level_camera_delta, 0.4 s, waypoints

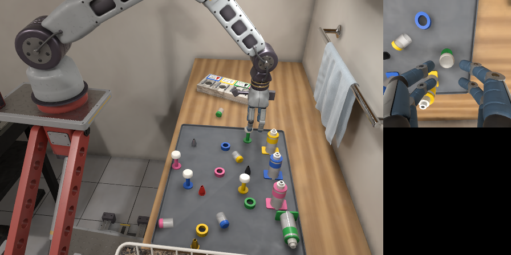R 217 650 883, 0 100 0, 14 0 99, 42, tips 18 -29 147, 18 29 146, -18 29 146, -18 -29 146. Base. Camera 739, -1 60 80, 100 1 0

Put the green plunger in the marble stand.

R500525500500500500501t500500499i500500501m500500501r500500501 B499500500
